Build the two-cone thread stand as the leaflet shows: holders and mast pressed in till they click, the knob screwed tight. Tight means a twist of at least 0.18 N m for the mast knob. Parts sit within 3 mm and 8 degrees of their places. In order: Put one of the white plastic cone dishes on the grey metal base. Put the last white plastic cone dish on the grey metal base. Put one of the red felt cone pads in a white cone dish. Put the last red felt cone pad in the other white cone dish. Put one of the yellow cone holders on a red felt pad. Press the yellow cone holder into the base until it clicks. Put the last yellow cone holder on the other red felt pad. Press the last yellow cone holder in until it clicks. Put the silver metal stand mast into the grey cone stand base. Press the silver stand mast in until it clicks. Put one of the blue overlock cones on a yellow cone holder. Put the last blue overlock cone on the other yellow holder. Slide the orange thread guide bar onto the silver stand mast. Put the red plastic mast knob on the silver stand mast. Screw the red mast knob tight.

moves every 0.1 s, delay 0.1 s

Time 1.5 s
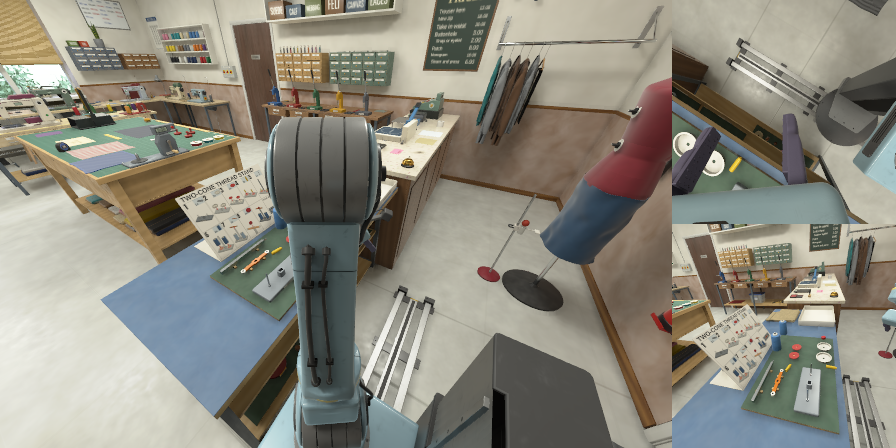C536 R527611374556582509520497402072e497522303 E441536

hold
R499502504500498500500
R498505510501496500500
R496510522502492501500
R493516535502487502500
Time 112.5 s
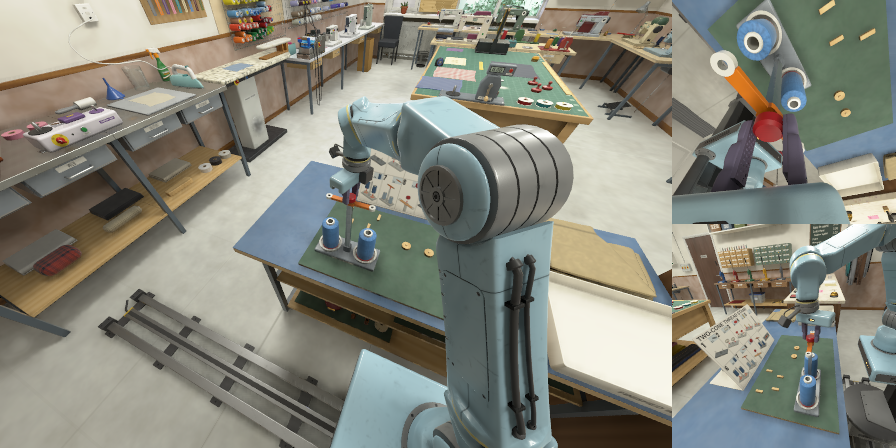C547 R512602371499600500564501577036e536534295 E523548

R496500504500463500500
R494500503500451500500
R493500502500446500500
R492500500500444500500
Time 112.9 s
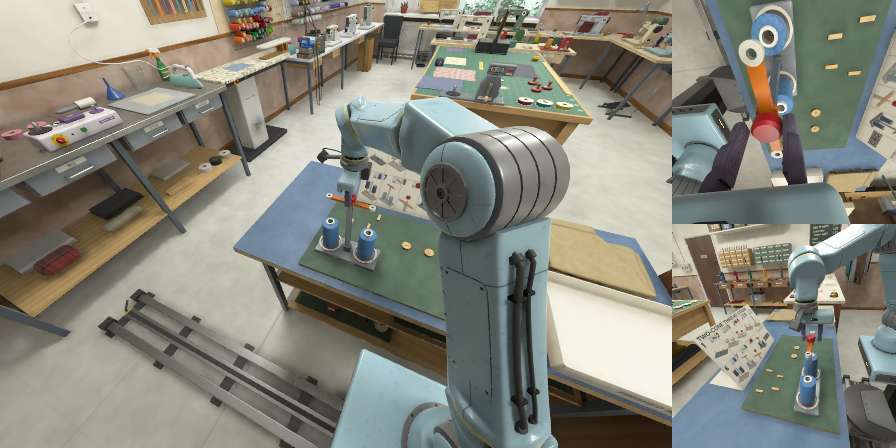C547 R510602372499600500509500600038e538535298 E523548

R492500498500444500500
R493500497500445500500
R494500495500444500500
R495500494500444500500
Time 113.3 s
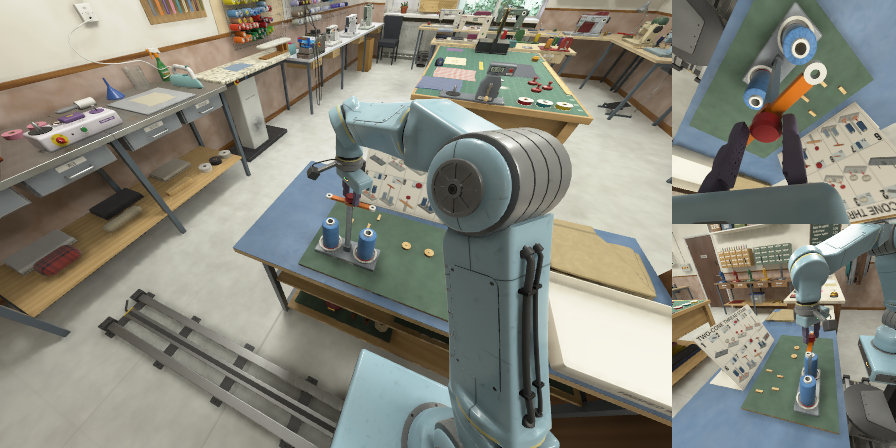C547 R507602372499600500432500573038e541536299 E523548

R496500493500445500500
R498500492500445500500e513499501
R500500492500444500500
R501499492500445500500
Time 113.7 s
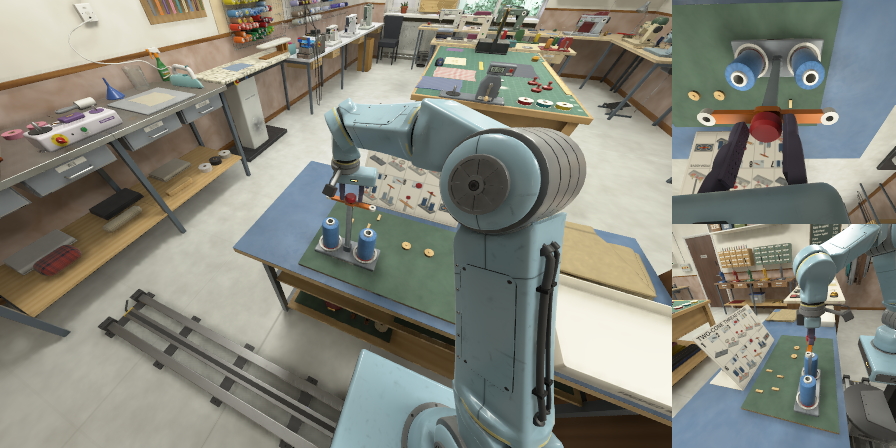C547 R505602368500600500400500498038e546535299 E523548

R502500492500446500500
R504500493500447500500
R506500495500447500500
R506500496500448500500
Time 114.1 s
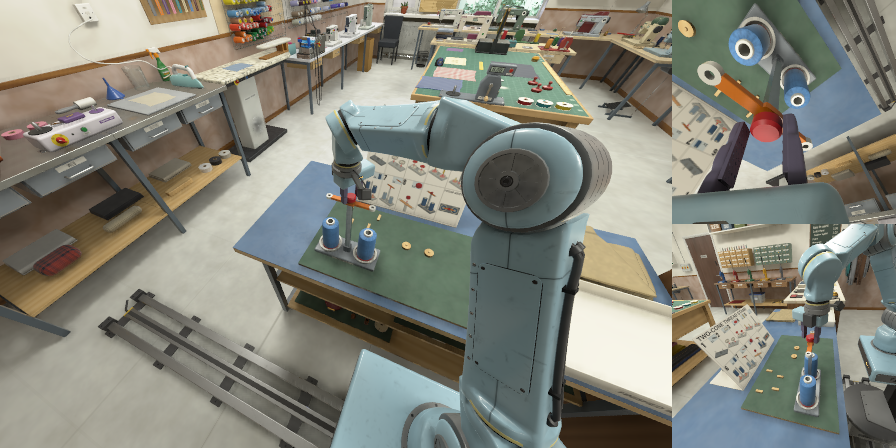C547 R506602365500600500432500426038e551534299 E523548

R507501497499447500500
R507500498499447500500
R507500500500448501500
R507500501500449501500e517504506
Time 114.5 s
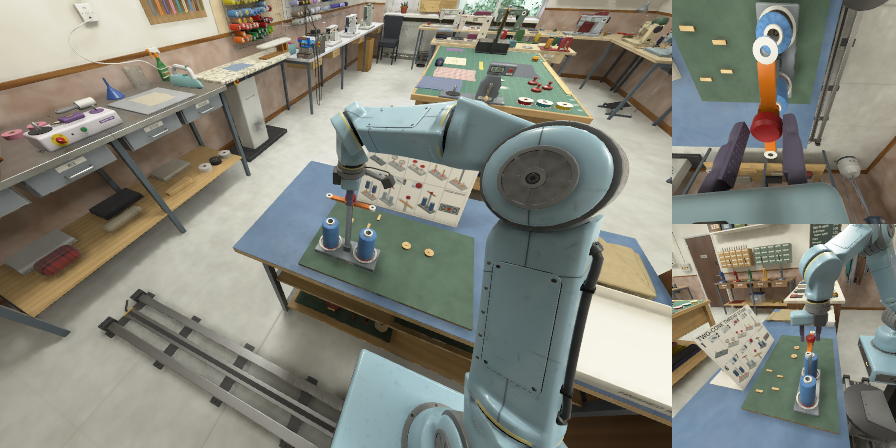C547 R509602364500600500506500400038e557535299 E523548

R507500503500450500500
R507500504500449500500
R505500505500449500500e516511511
R504501506500447500500e526521521
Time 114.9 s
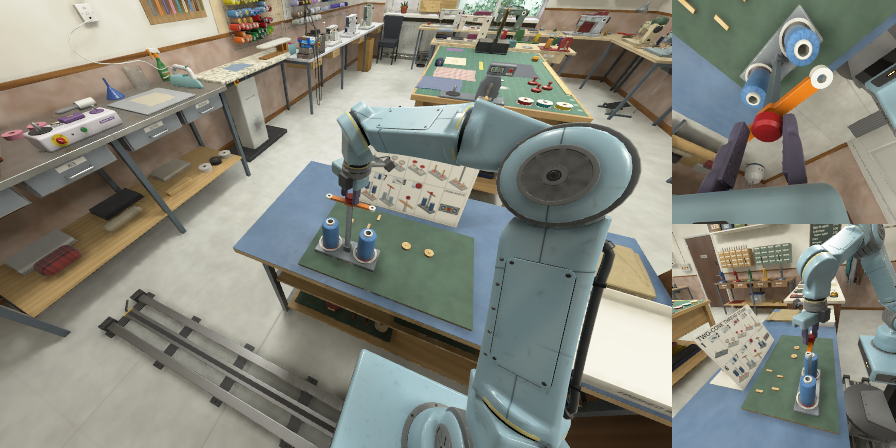C547 R512602366500600500573501431038e564538303 E523548

R503501507500450501500e527525524
R501500506500462501500e515518517
R498500503500479500462e503508508
R498500500500501500500
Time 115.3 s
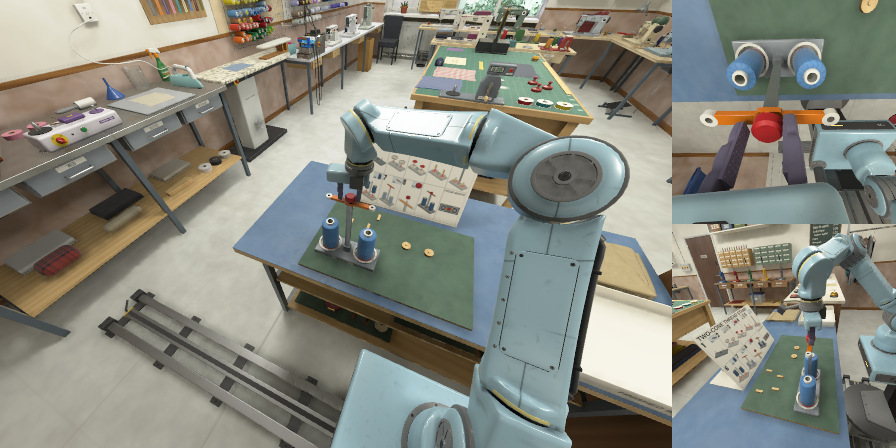C547 R513602368499600500599501489038e571545310 E523548

R498500498500523500500e493492494
R497501495500540500500e480481483
R497501495500549500500e472477478
R496500495500553500500e476483482
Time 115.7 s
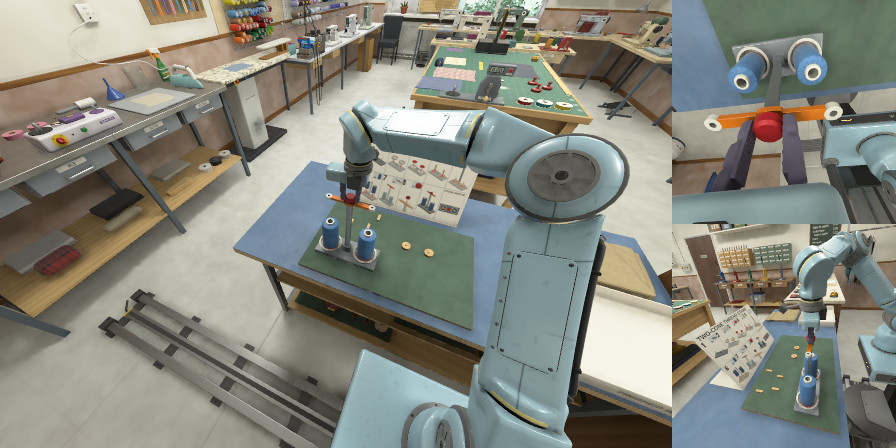C547 R512602367499600500588501452029e564539304 E523548

R495500496500552500500e484490490
R494500497500551499500
R494500498500550499500
R493500500499552500500
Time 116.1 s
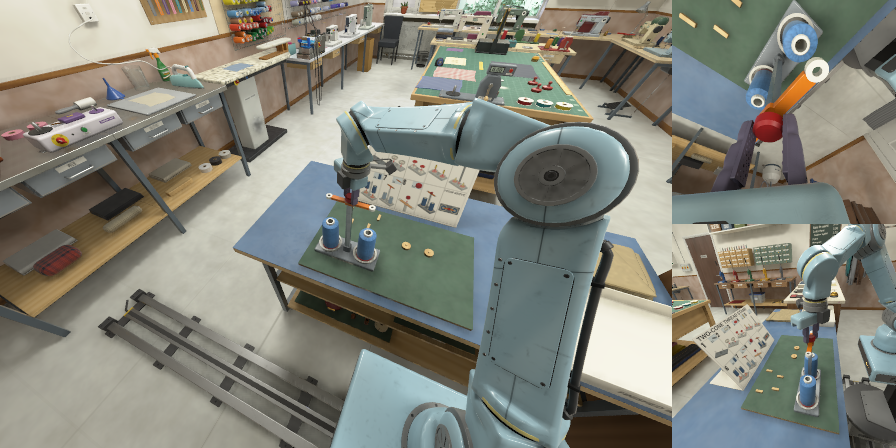C547 R510602365499600501529501404029e558535300 E523548

R493500501499553500500
R493500502500553500500
R494500503500552500500
R494500505499553500500
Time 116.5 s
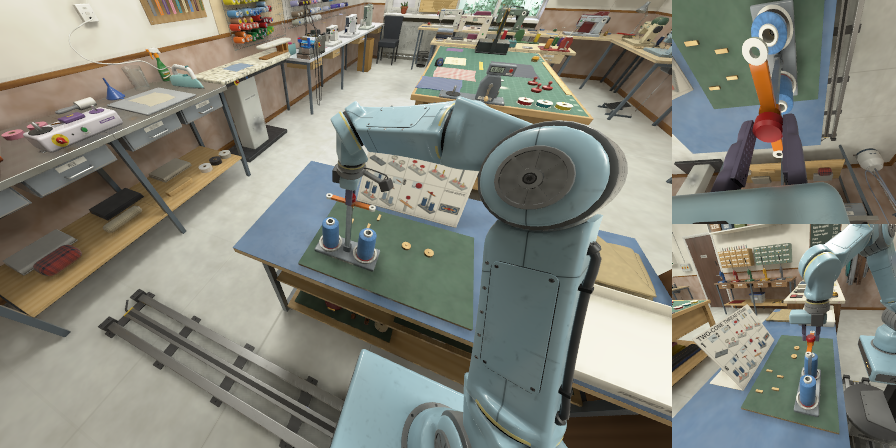C547 R508602365499600501452500412029e552534299 E523548

R495500506499553500500
R496500506500554500500
R498500507500554500500
R499500508500555500500
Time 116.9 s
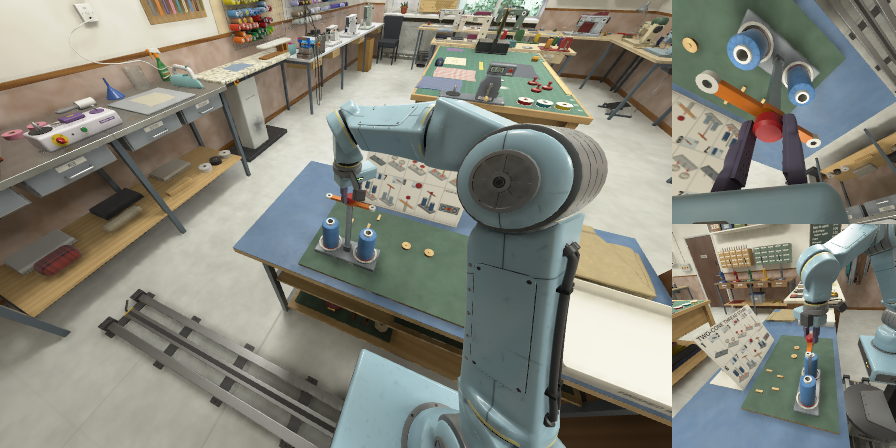C547 R506602367499600500404500473029e546535299 E523548

R500500508500556500500e492502502
R502500507500556500500
R503500507500555500500
R504500506500556500500
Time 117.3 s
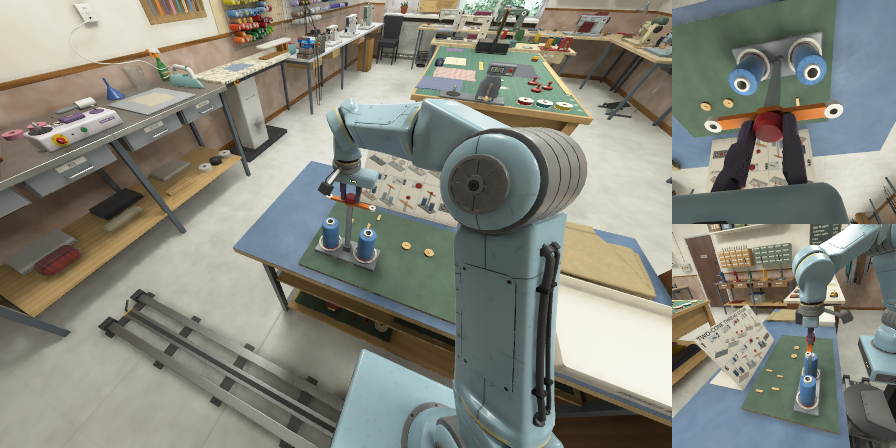C547 R506602370499600500415499553029e542535299 E523548

R506500504500555500500
R506500503500555500500
R507500502500555500500
R507500500500556500500
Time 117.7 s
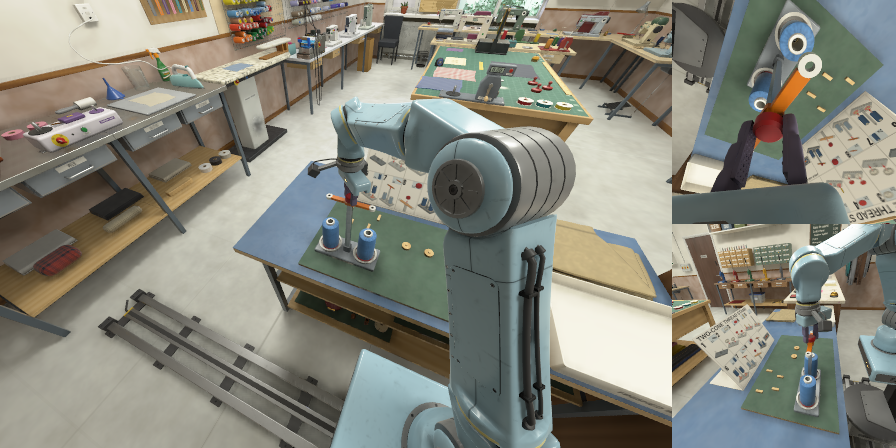C547 R508603372499600500482500598029e538535298 E523548

R507500499500556500500
R506500498499548500500
R504500498499536500500
R502500499500522500500
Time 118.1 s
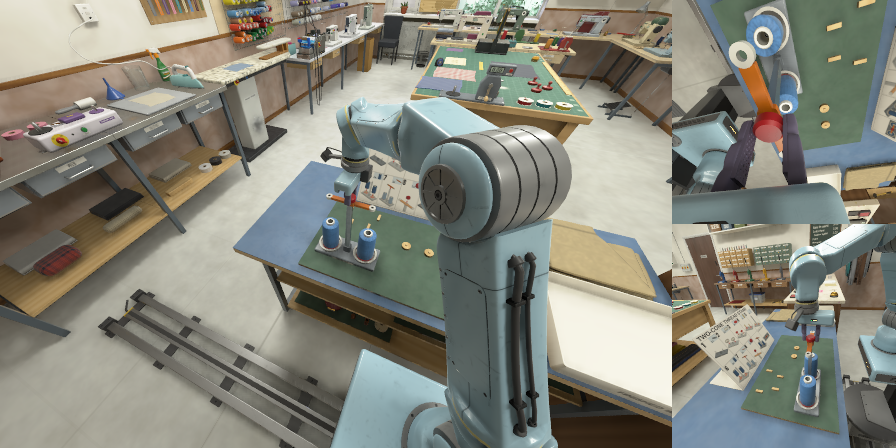C547 R511603371499600500555500584029e535534295 E523548

R501500499500510500500
R500500500
hold
hold
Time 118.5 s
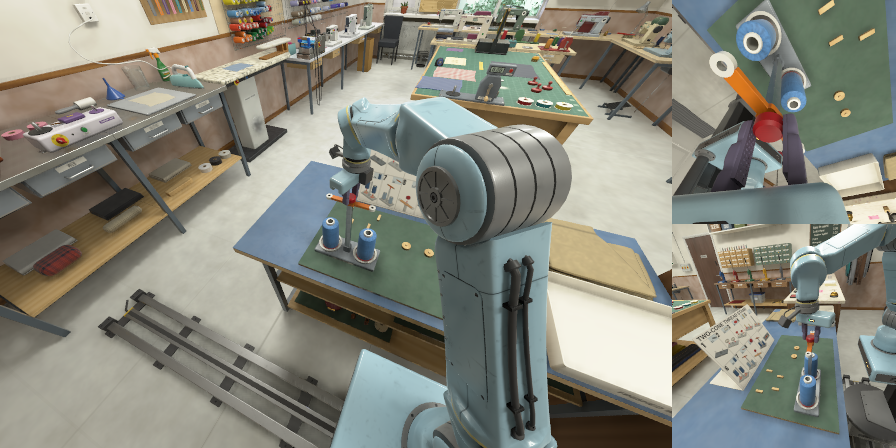C547 R511603371499600500566500575029e535534295 E523548

R499500502500489500510
R498500503500476500509
R496500504500461500500
R494500503500450500500e510504509
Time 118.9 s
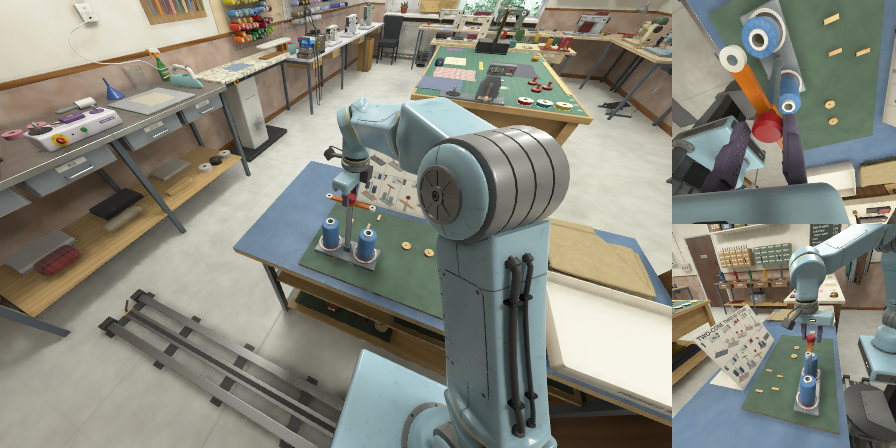C547 R511603372499600500537500593038e536535296 E523548

R493500502500445500500
R493500500500445500500
R492500498500445500500
R493500497500444500500
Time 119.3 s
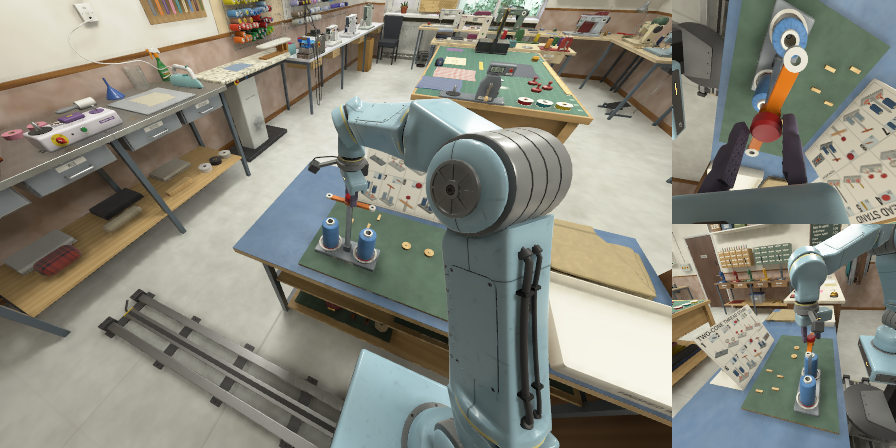C547 R507602372499600500457499590038e540536299 E523548

R494500495500444500500
R495500493500445500500
R496500493500445500500
R498500493500445500500
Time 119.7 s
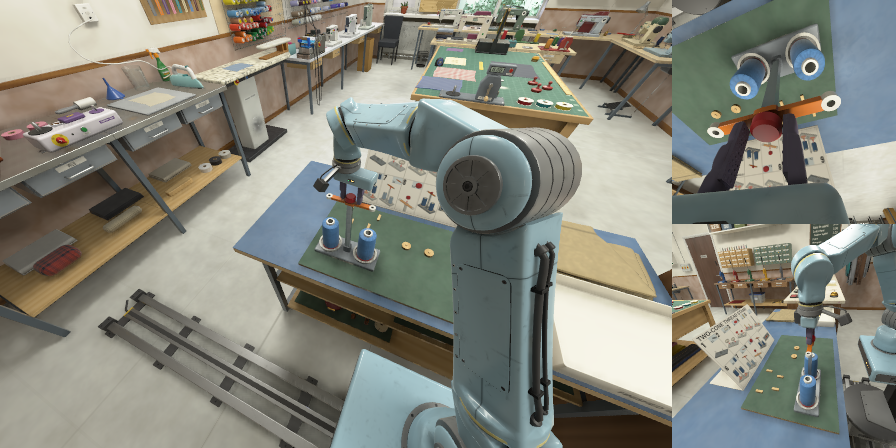C547 R505602370499600500404499529038e543535299 E523548

R500500492500445500500
R502500492500445500500
R502500493500447500500
R504500494500447500500e515500501
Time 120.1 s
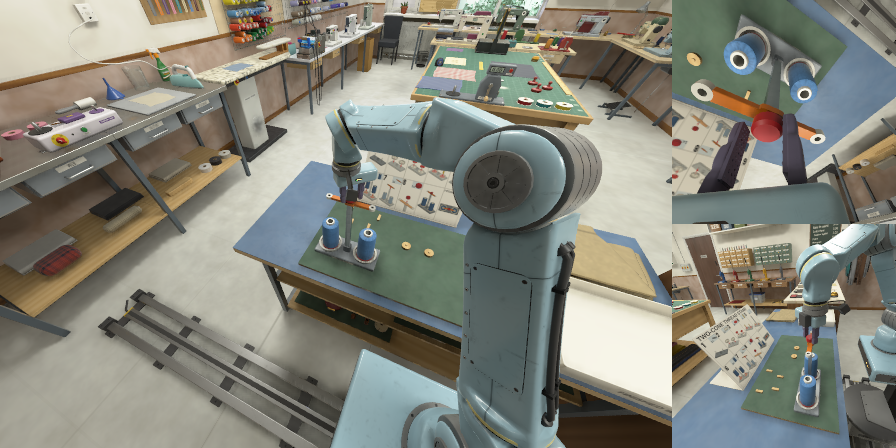C547 R506602367499600500414499450038e548535299 E523548

R505500494500447500500
R507500496500447500500
R506500497500447500500
R507500498500448500500
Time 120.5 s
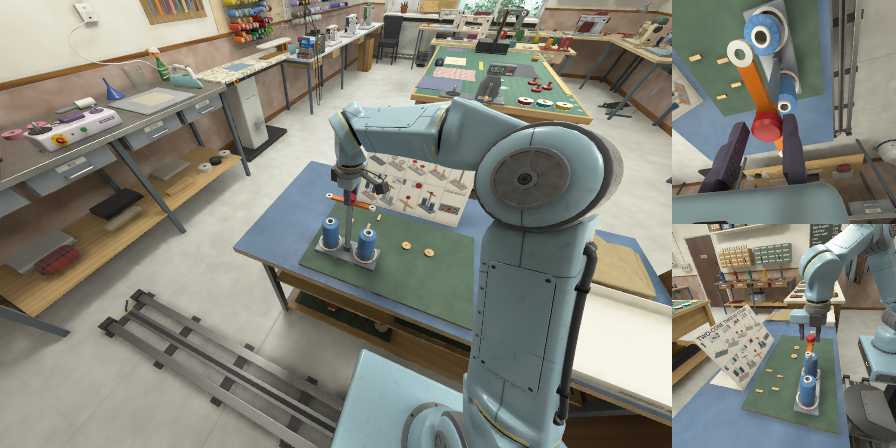C547 R508602365500600500476500403038e554535299 E523548

R508500500500449501500
R507500501500449501500
R507500503500450500500
R505500503500453500500
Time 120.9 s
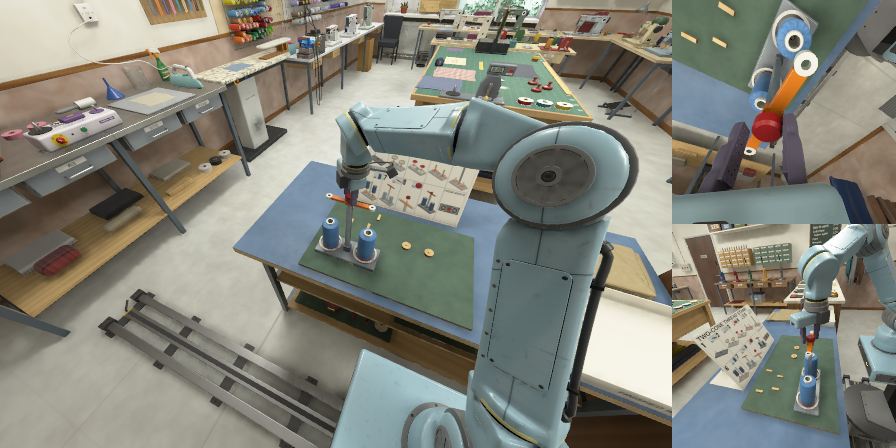C547 R511602365499600500550501413038e560536301 E523548

R503500504500462500500
R501500504500479500462e507505507
R499501501500502500500
R498501499500523500500
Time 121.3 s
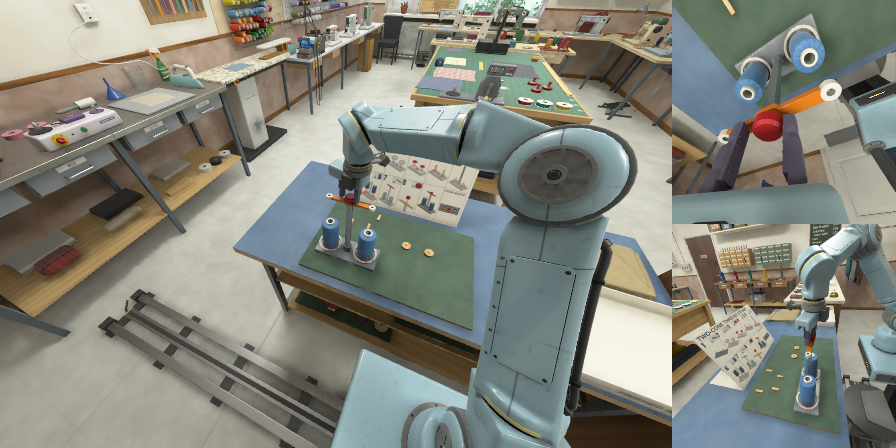C547 R512603366499600500574501433030e562538303 E523548

R495501498500540500500
R494500498500549500500
R493500499500553500500
R493501500500553500500
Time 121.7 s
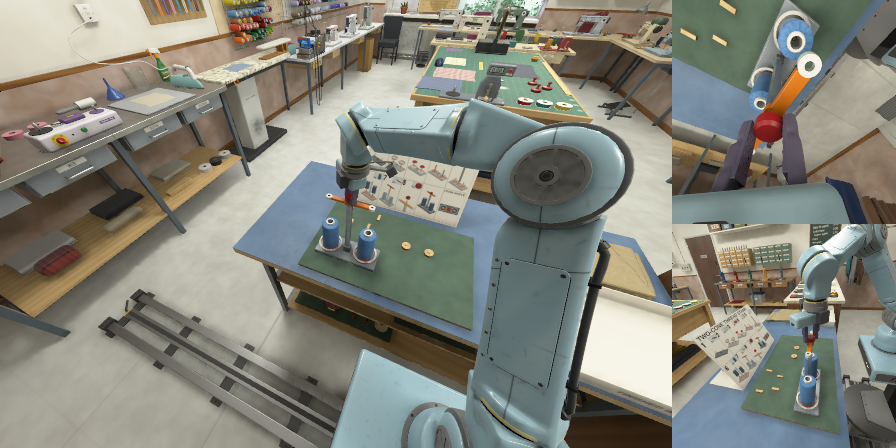C547 R510603365499600500516500401029e557536301 E523548

R493500501500552500500
R493500503500553500500
R494500504500554499500
R495500505500552500500
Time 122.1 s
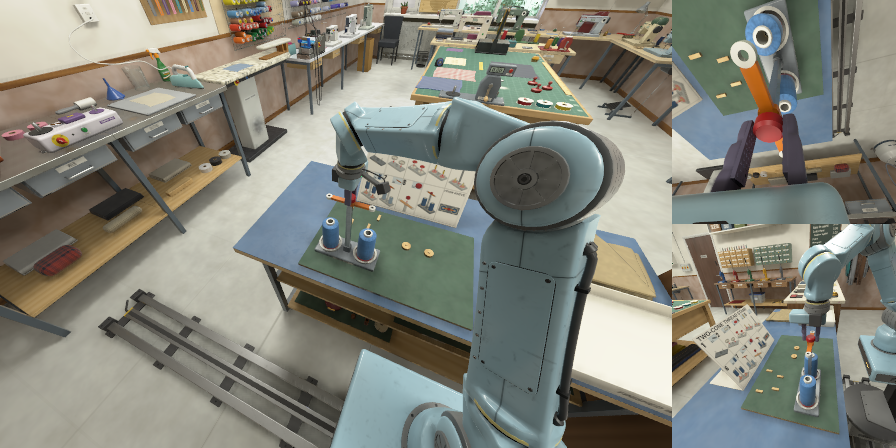C547 R507603366499600500441500419029e551534299 E523548

R495500506500553500500e490502502
R496500507500555500500
R498500508500555500500
R499500508500555500500
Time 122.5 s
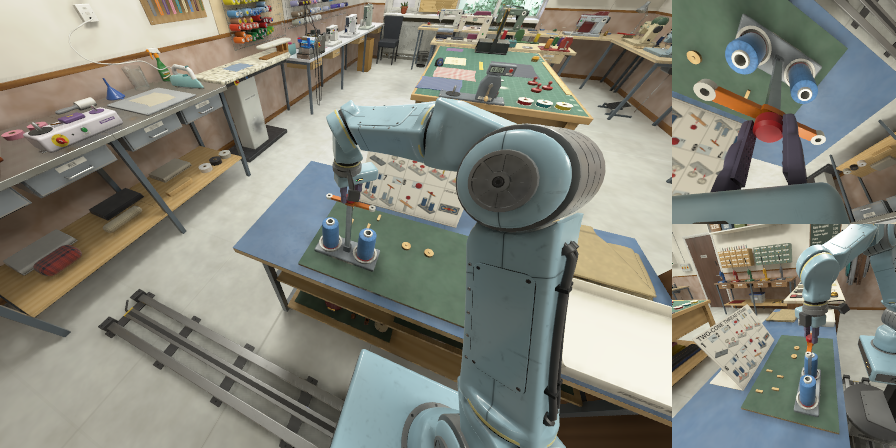C547 R506603368499600500401499486029e547535299 E523548

R501500508500555500500
R502500507500556500500
R504500507500556500500
R505500506500555500500
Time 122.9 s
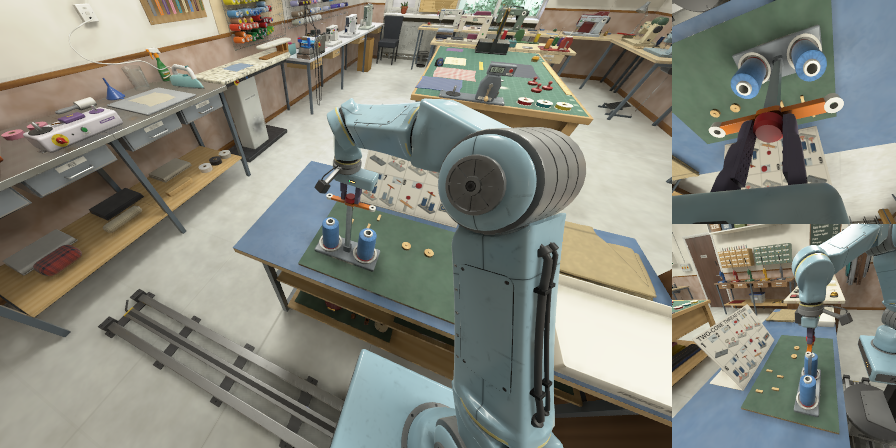C547 R506603371499600500423499563029e542535299 E523548

R506500505500555500500
R507500503500555500500
R507500502500555500500
R507500500500555500500
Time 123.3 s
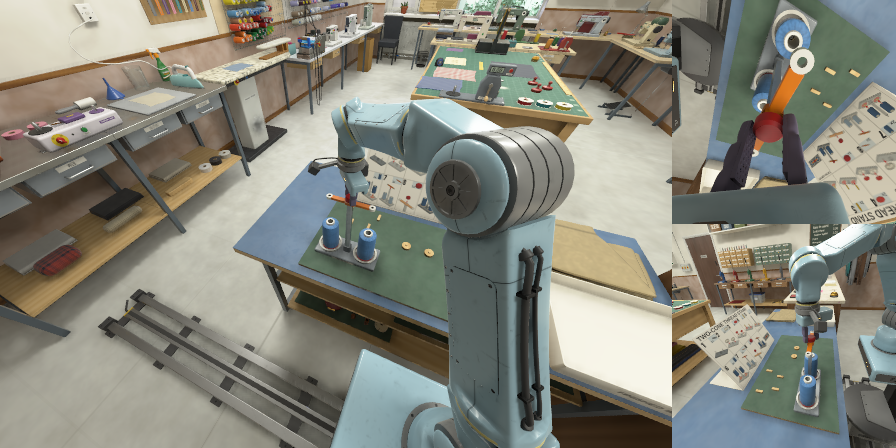C547 R509603372499600500493500600029e538535297 E523548

R507500499500555500500
R507500498500556500500
R506500496500555500500e495498494
R504500496500547500500e497498495
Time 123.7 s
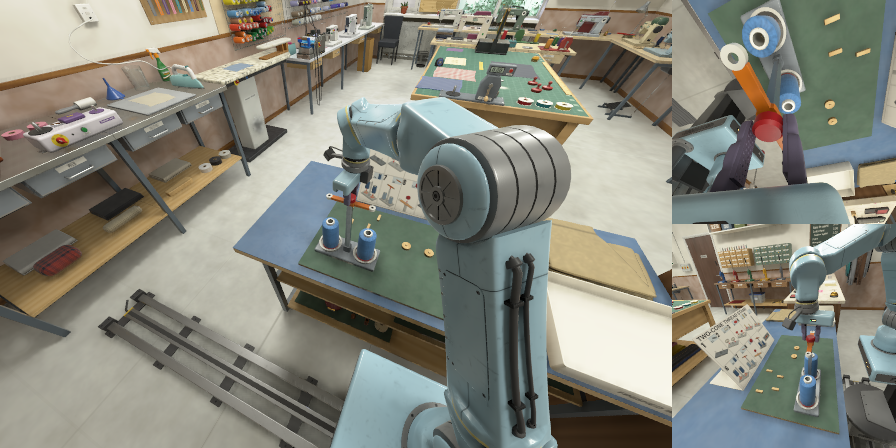C547 R512603371499600500567500574030e535534295 E523548

R502500497500535500500
R501500498500520500500
hold
hold
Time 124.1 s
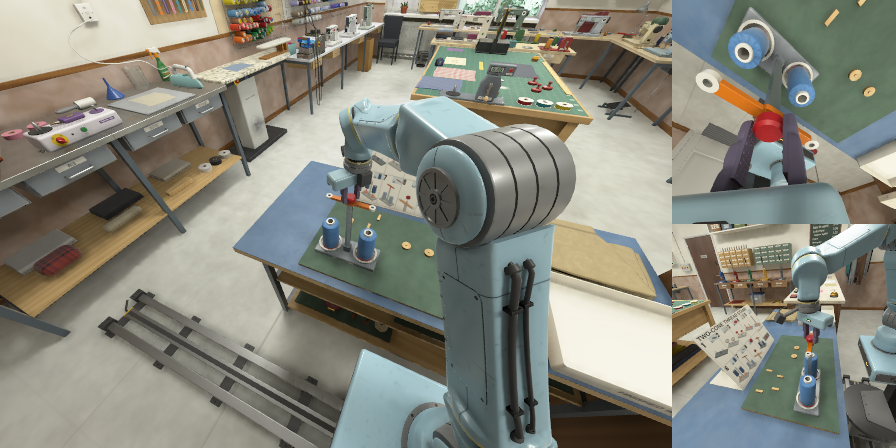C547 R512603370499600500587501549029e534533293 E523548

hold
hold
R501500501500501500515
hold
R501500501
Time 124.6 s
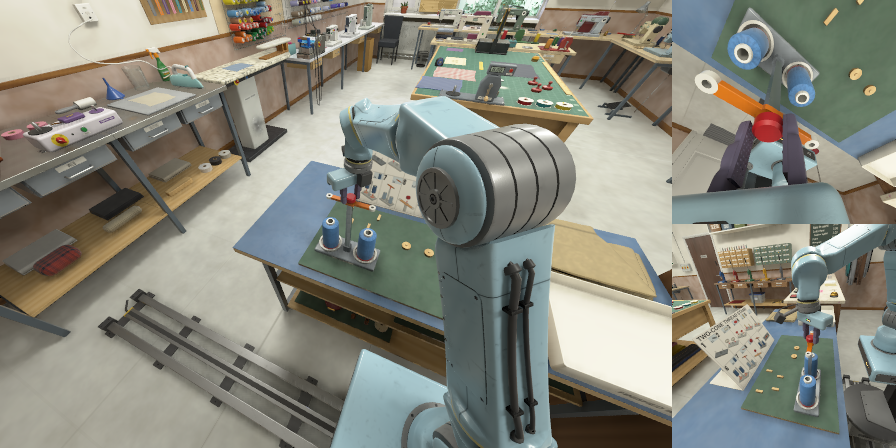C547 R513603370499600500588501548042e534533294 E523548

hold
hold
R501493499
R501484497
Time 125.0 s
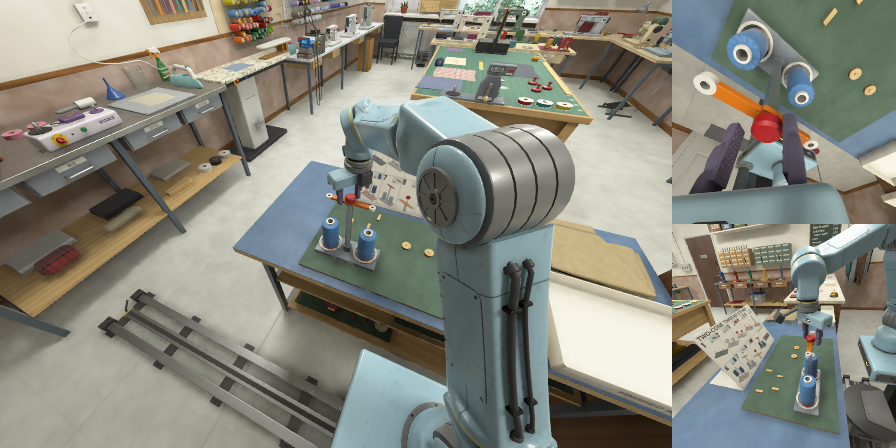C547 R513600370499600500588501548044e534533293 E523548

R503480489
R505481480500500500516
R507482469
R508485462
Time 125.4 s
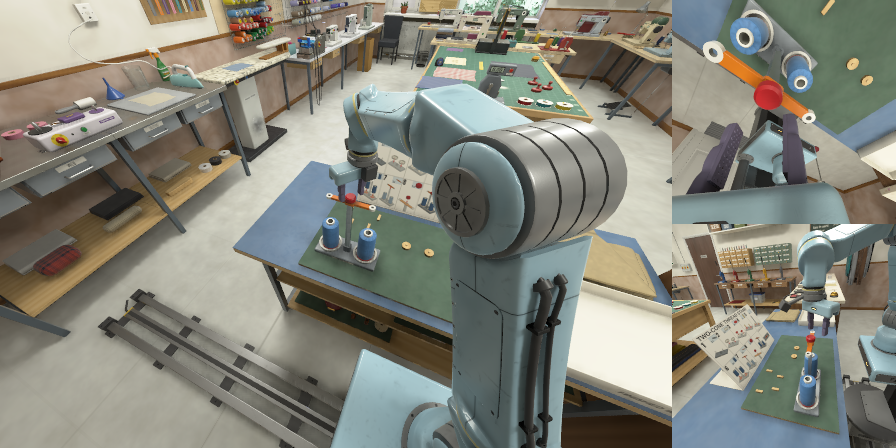C547 R515593362499600501588501548056e537528285 E523548

R509487459
R509489461
R506491470
R504494480
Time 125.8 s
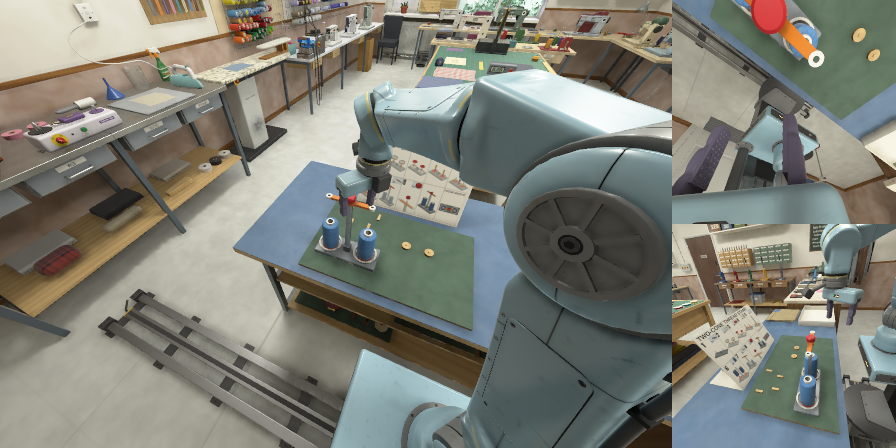C547 R518588346499600501588500548060e542521270 E523548

R502497491
hold
hold
hold
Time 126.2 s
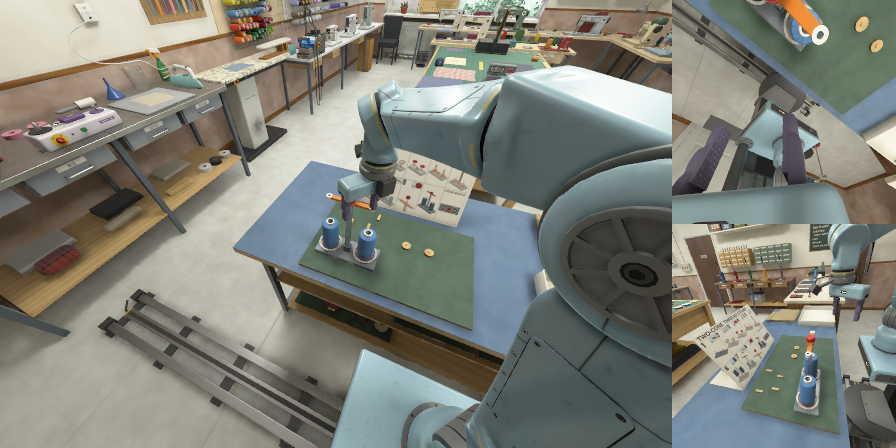C547 R519588344499600501588500548060e543520267 E523548

R500500500
hold
hold
hold
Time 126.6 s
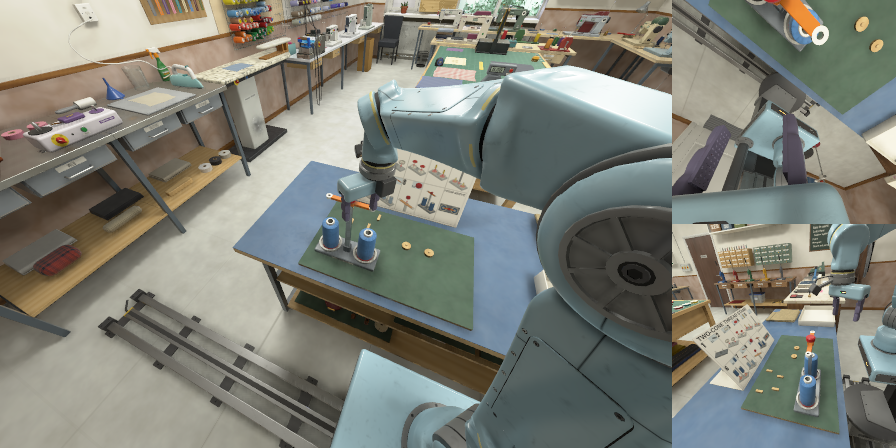C547 R519588344499600500588500548060e543520267 E523548

hold
hold
hold
hold
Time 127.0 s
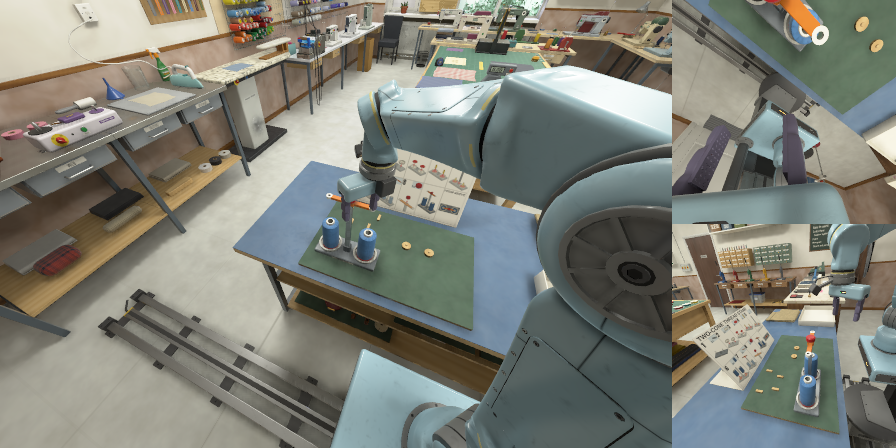C547 R519588344499600500588501548060e543520267 E523548

done
